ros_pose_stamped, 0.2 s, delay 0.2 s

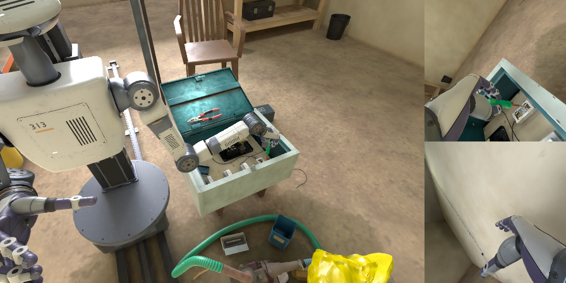R 498 53 903, 46 89 1, 80 -43 41, 96, tips 15 -12 123, 21 106 124, 4 106 125, -13 107 122, -28 104 102. L 120 750 393, -14 9 -99, -16 -99 -7, 9, tips 14 -33 125, 23 -54 124, 6 -60 126, -10 -43 56, -22 -41 51. Base. Camera 702 199 1200, -65 27 -71, 41 91 -2
right_pose: {position: {x: 0.4979, y: 0.0533, z: 0.9031}, orientation: {x: -0.511, y: -0.482, z: -0.673, w: 0.232}}
right_gripper: {position: 0.0960}
right_thumb: {thumb_x: 0.0150, thumb_y: -0.0120, thumb_z: 0.1231}
right_index: {index_x: 0.0211, index_y: 0.1056, index_z: 0.1242}
right_middle: {middle_x: 0.0040, middle_y: 0.1063, middle_z: 0.1253}
right_ring: {ring_x: -0.0125, ring_y: 0.1067, ring_z: 0.1216}
right_little: {little_x: -0.0281, little_y: 0.1044, little_z: 0.1022}
left_pose: {position: {x: 0.1203, y: 0.7499, z: 0.3926}, orientation: {x: -0.994, y: 0.075, z: 0.076, w: 0.039}}
left_gripper: {position: 0.0090}
left_thumb: {thumb_x: 0.0144, thumb_y: -0.0331, thumb_z: 0.1245}
left_index: {index_x: 0.0229, index_y: -0.0544, index_z: 0.1241}
left_middle: {middle_x: 0.0058, middle_y: -0.0599, middle_z: 0.1259}
left_ring: {ring_x: -0.0100, ring_y: -0.0427, ring_z: 0.0557}
left_little: {little_x: -0.0222, little_y: -0.0415, little_z: 0.0508}
base: {forward: 0.0000, left: 0.0000, turn_left: 0.000}

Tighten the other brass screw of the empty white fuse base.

right_pose: {position: {x: 0.4982, y: 0.0532, z: 0.9029}, orientation: {x: -0.511, y: -0.482, z: -0.673, w: 0.232}}
left_pose: {position: {x: 0.1295, y: 0.7475, z: 0.3925}, orientation: {x: -0.994, y: -0.025, z: 0.097, w: 0.034}}
left_gripper: {position: 0.0000}
left_thumb: {thumb_x: 0.0143, thumb_y: -0.0427, thumb_z: 0.1218}
left_index: {index_x: 0.0233, index_y: -0.0533, index_z: 0.1240}
left_middle: {middle_x: 0.0058, middle_y: -0.0527, middle_z: 0.1230}
left_ring: {ring_x: -0.0102, ring_y: -0.0430, ring_z: 0.0563}
left_little: {little_x: -0.0218, little_y: -0.0415, little_z: 0.0509}
base: {forward: 0.0001, left: 0.0000, turn_left: 0.000}
